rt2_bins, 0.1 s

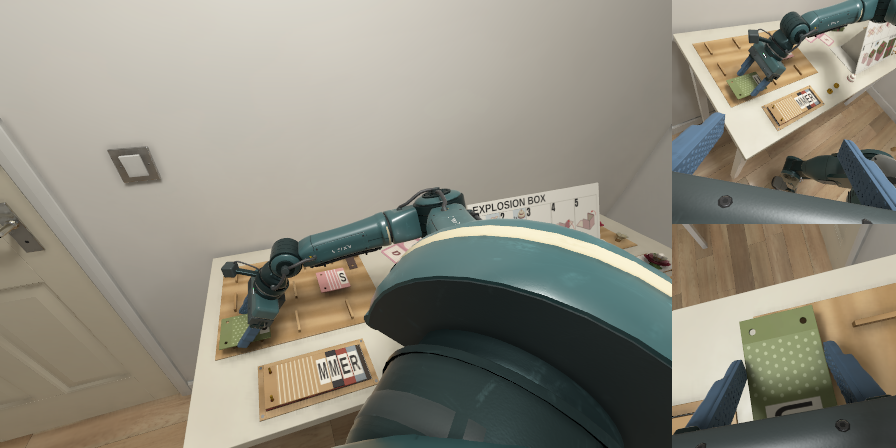R 455 -216 52, 32 43 -84, 80 -60 0, 75. L 345 49 337, 3 -79 -61, -98 -15 14, 110. Base. Camera 83 -70 570, 50 -65 -57, -79 -61 0

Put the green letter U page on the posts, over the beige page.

0 113 127 128 128 128 130 104 128 128 128 128 128 128 0 128 128 128
